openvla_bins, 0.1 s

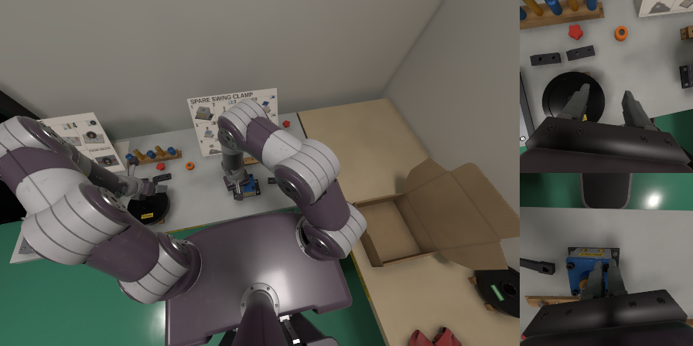R -93 72 869, 0 46 89, -92 35 -18, 12. L -423 59 798, 6 9 99, 99 13 -7, 60. Base. Camera 902, 0 -46 -89

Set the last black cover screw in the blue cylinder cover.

128 128 128 128 138 147 0 128 128 128 128 128 128 163 128 128 128
